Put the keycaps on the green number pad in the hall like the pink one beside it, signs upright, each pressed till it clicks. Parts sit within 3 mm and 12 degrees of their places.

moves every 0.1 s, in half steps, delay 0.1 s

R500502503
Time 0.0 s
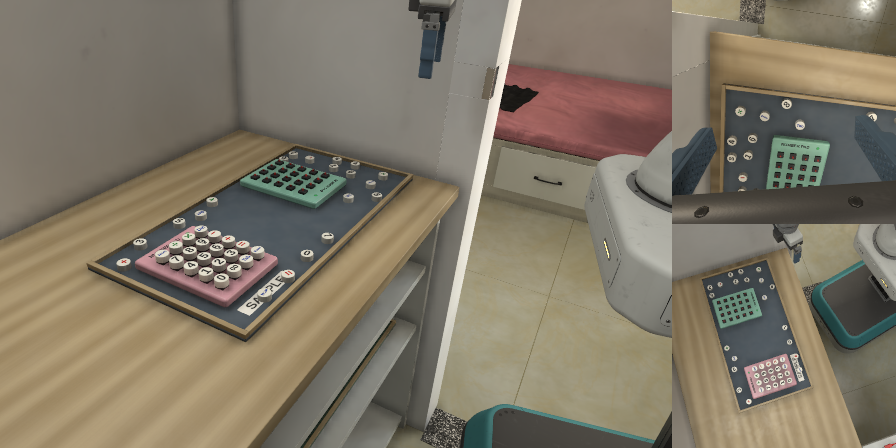C530 R543548469499600501471500404110e605437427

R500502503 B504500500
B513500500
B524500500
B533500500
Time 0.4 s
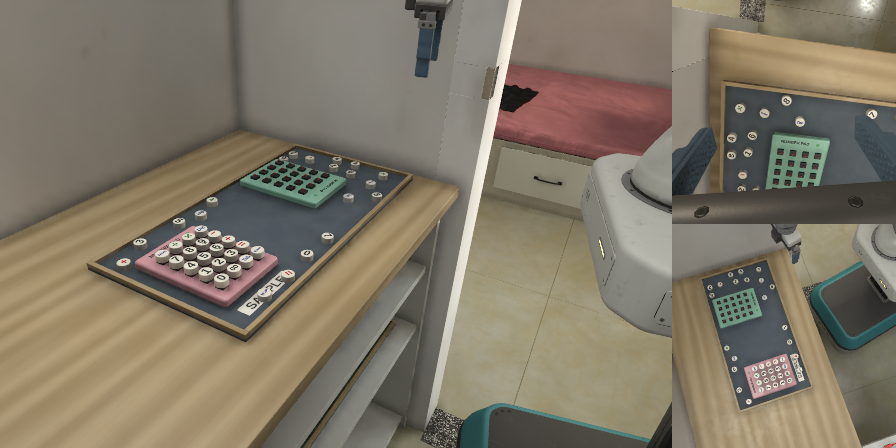C530 R540548470499600501471501404110e603437428

B538500500
B538500500
B532500500
B522500500
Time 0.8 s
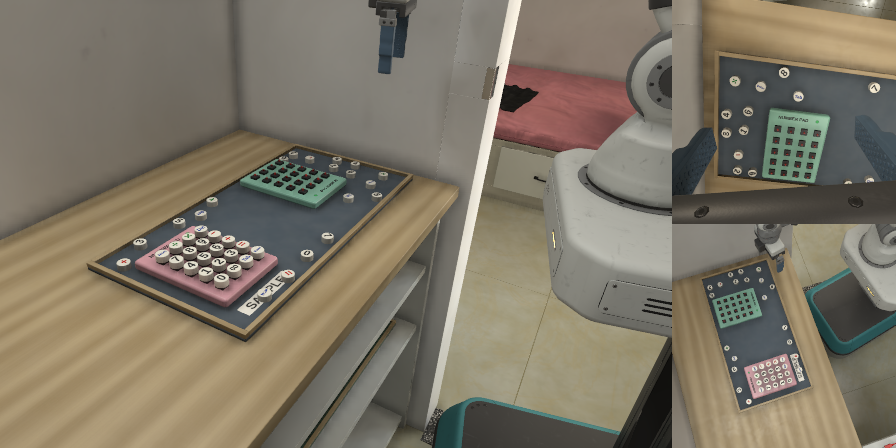C530 R526548474499600501471501404110e590437432

hold
hold
hold
hold
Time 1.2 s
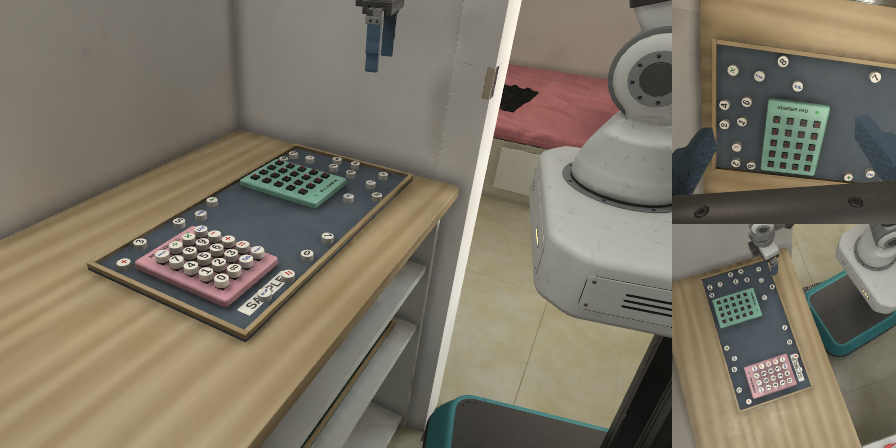C530 R522548475499600501471501404110e584437434

hold
hold
R493516483500504500460
R479534460499508501460
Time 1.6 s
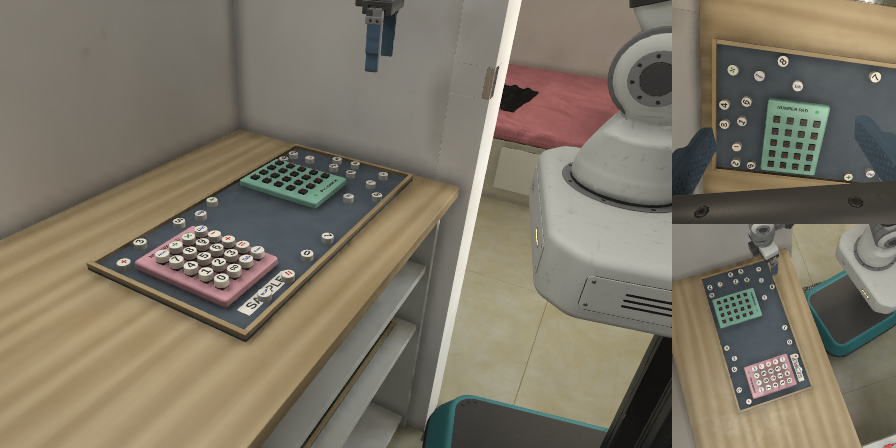C530 R522548475499600501471501404110e584437434

R464554433499512499460
R456564417500514500460
R451570408500516500460
R451572405499516501460
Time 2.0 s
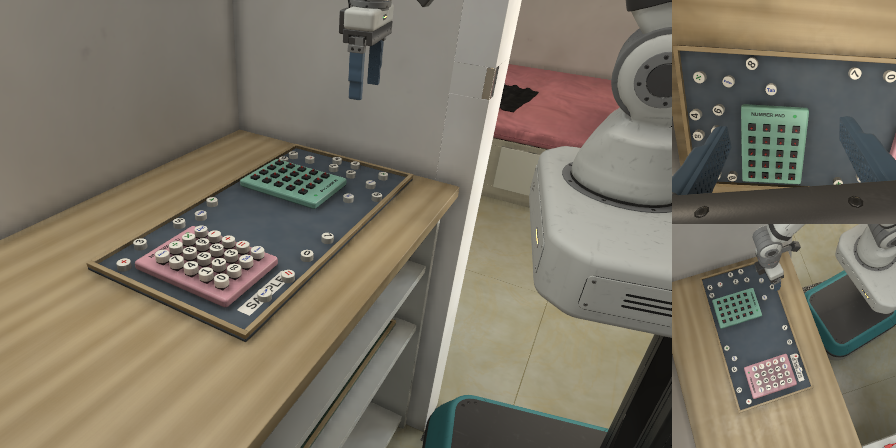C530 R515559461500600501463501407081e578438433

R450572404499516501460
R450570404500516500462
R450570404500516500500
R450570404499516501500
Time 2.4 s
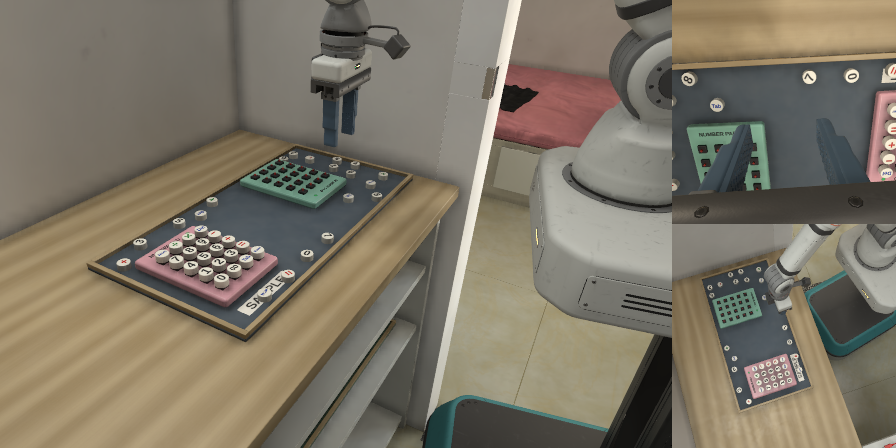C530 R504572442500600501453501412045e565443429

R450570404499516501500
R450568404497516500500
R448568405497516500500
R450566406499516501500
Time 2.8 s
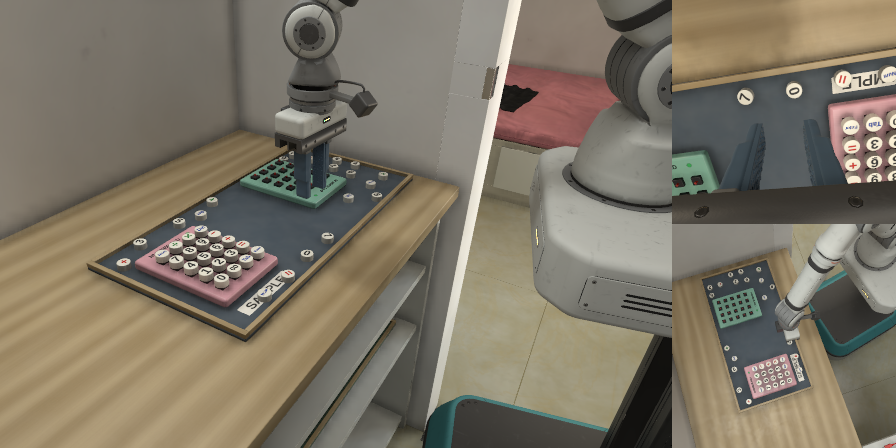C530 R494586422500600501443501418030e550451422

R448562405499516501500
R453558406500516500500
R458556422500516500500
R469554442499516501500
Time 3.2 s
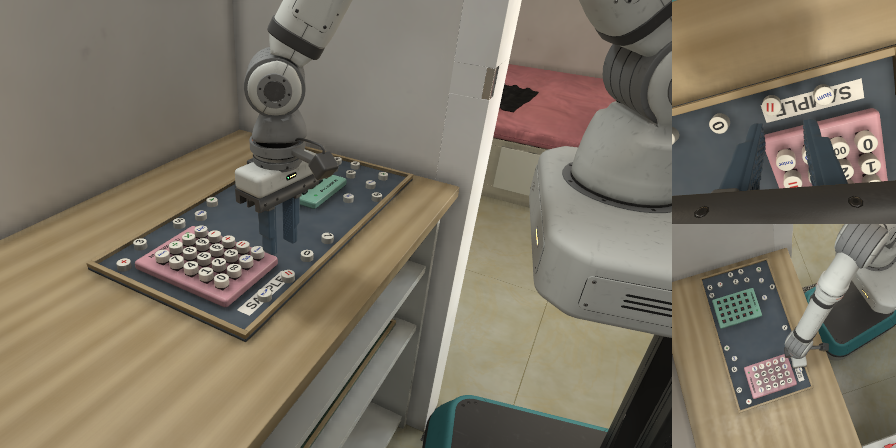C530 R484598403501600501434501425030e537461412

R481546467499512501500
R492536485499508501500
R498522496
hold
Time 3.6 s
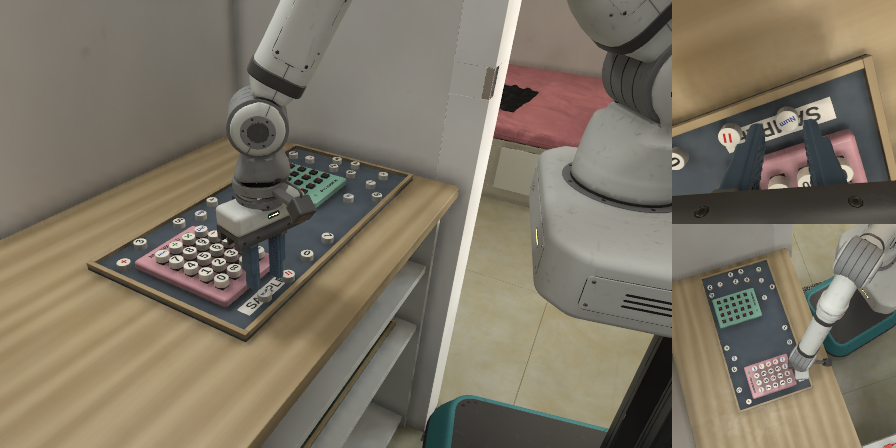C530 R480606396500600500429500430030e530469406

hold
R500500503
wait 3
R502502504
hold
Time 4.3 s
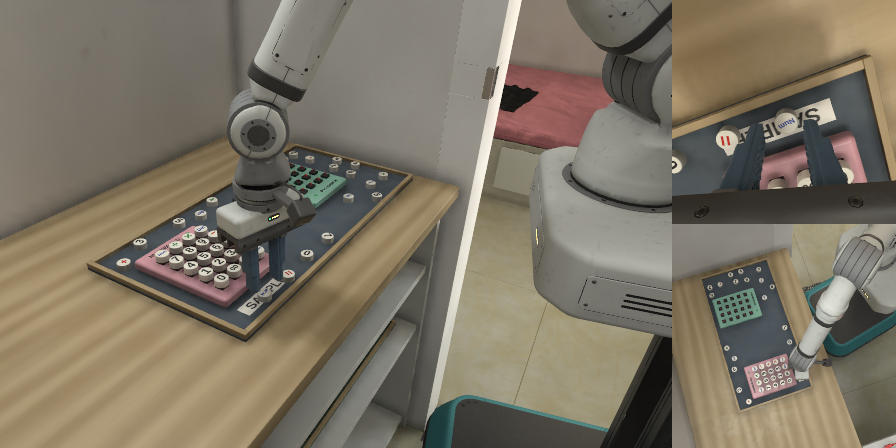C530 R480607396500600500429500430030e530470406

hold
hold
R500516500
R500528497
R500528497
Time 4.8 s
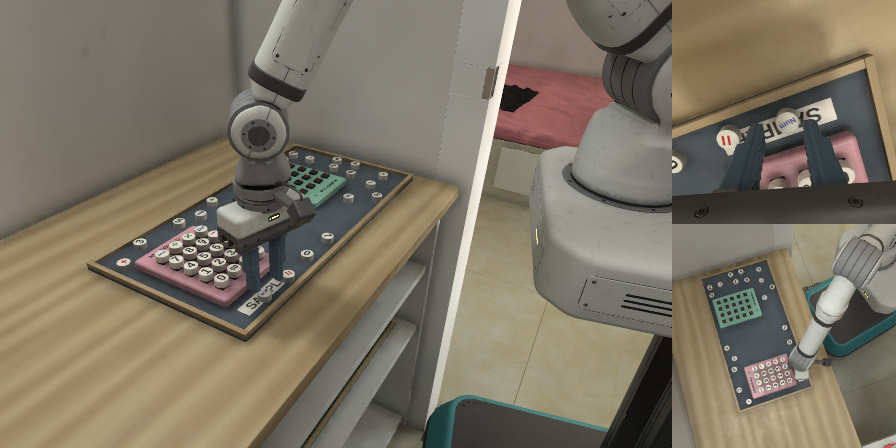C530 R480607396500600500429500430030e529470406

R499518499500500500470
hold
hold
hold
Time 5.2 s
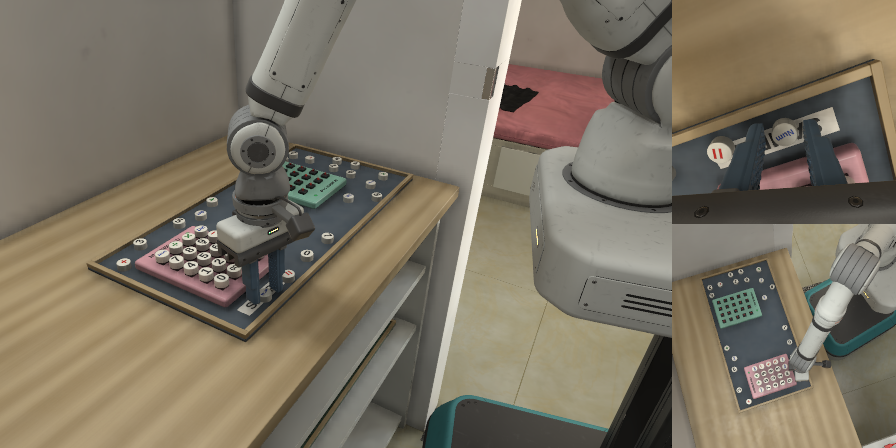C530 R480612396500600500429500430026e527473405

hold
hold
R500498503499498499500
R500476506499490499500
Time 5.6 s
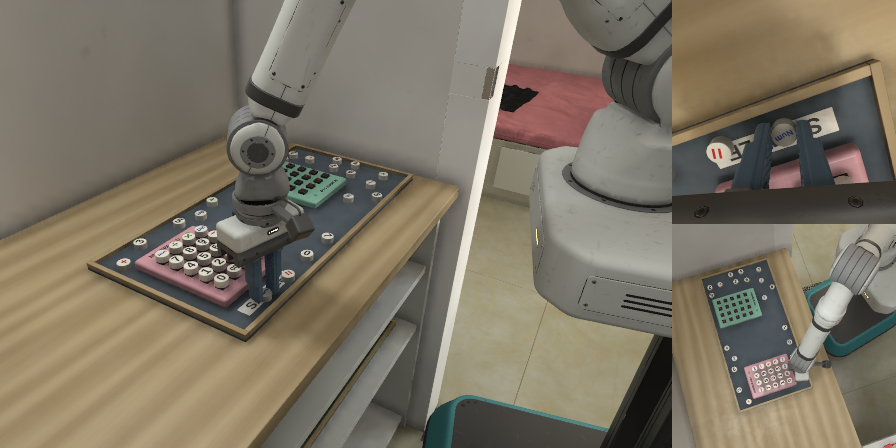C530 R480612396500600500429500430019e527473405

R502452513499476501500
R507436531499448501500
R513434555500422500500
R519442584499408499500
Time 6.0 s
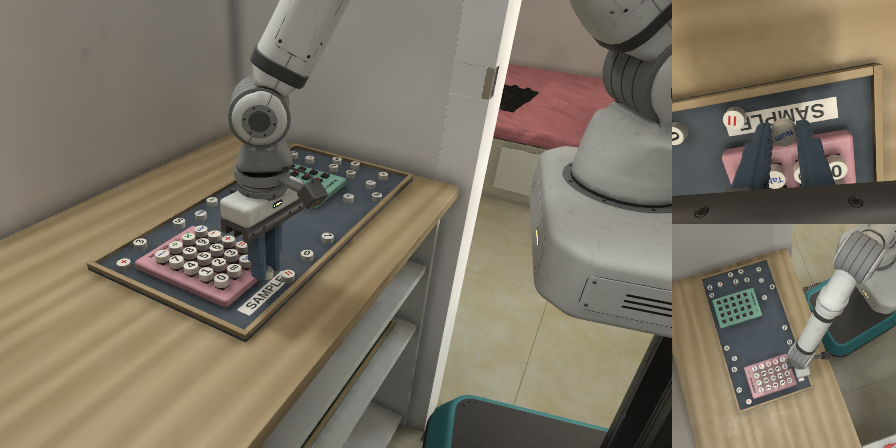C530 R481602400500600500448500414019e532468407

R523454604499404499500
R526470615500402500500
R525482616500402500500
R525490616500402500500
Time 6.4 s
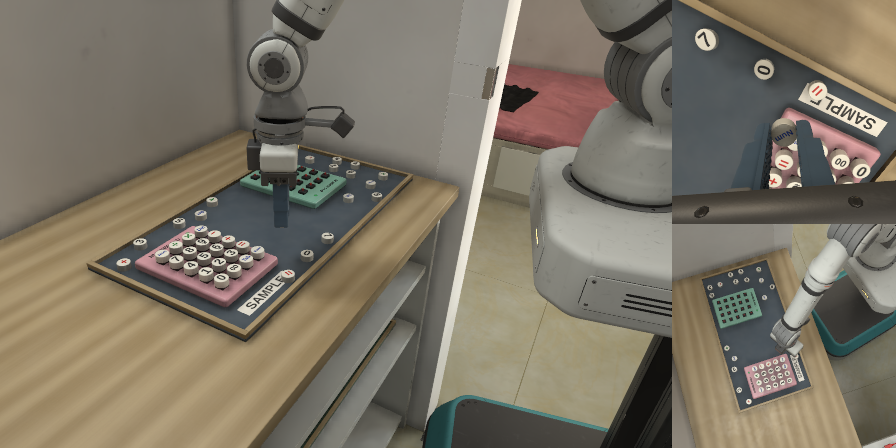C530 R485593420500600500512500401019e539460419

R526494618500402500500
R525498616500402500500
R525502616500402500500
R525508616500402500500
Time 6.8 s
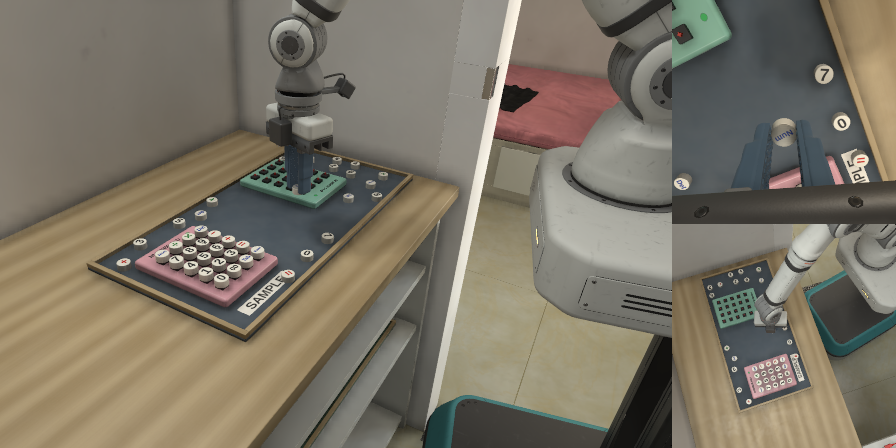C530 R490592443500600500571500430019e542458431

R525510616499402501500
R526514615499402501500
R526516615500402500500
R525520616501402501500
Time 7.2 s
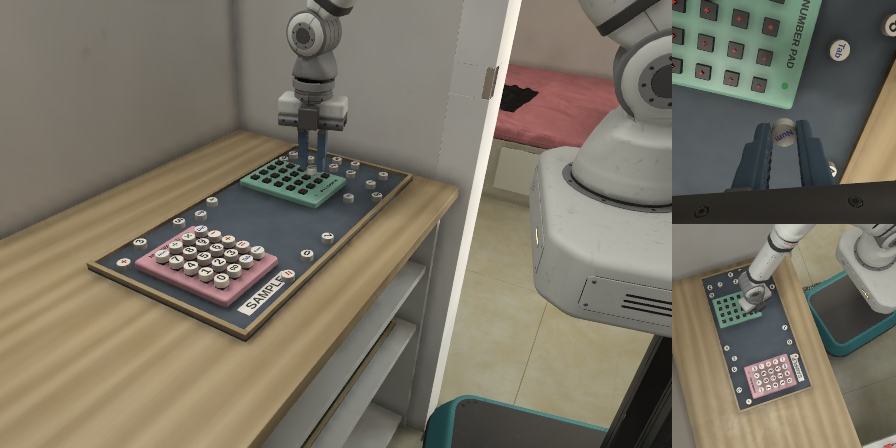C530 R495593466500600499599500490019e544460445

R524522611501404501500
R519518590499420501500
R515514562500442500500
R506508532500468500500
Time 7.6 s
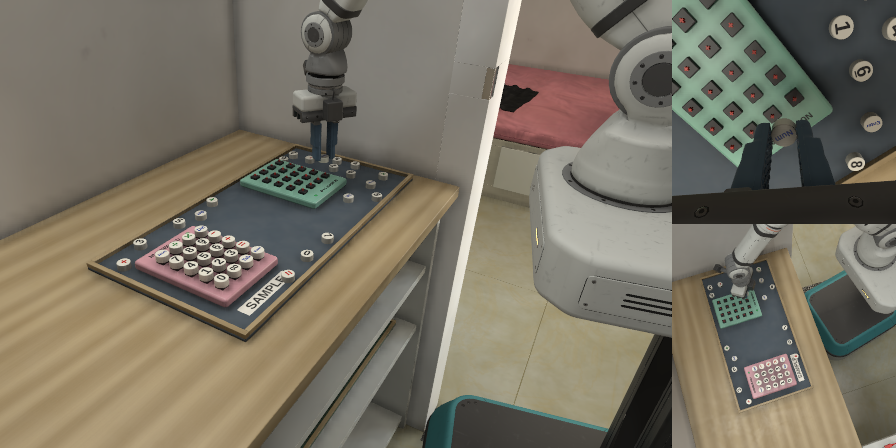C530 R499597486500600499588500548019e546464457

hold
hold
hold
hold
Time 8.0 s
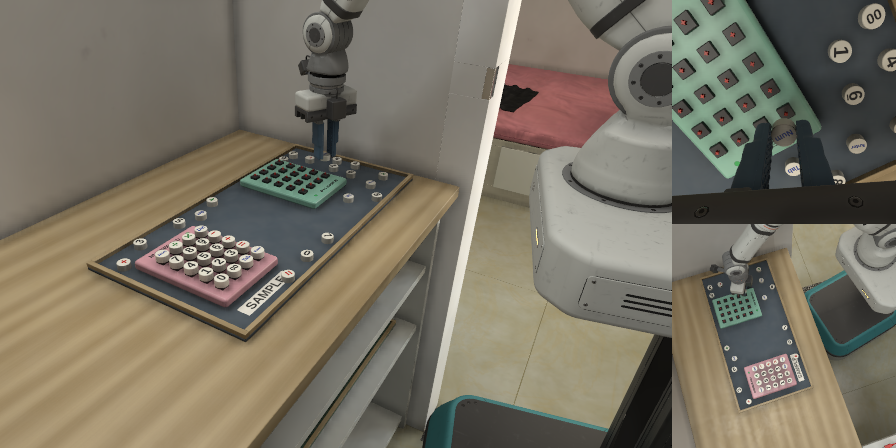C530 R500597488500600500583500556019e546466460

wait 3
R503526503
R504548504
R504550504
R500532503501500501500
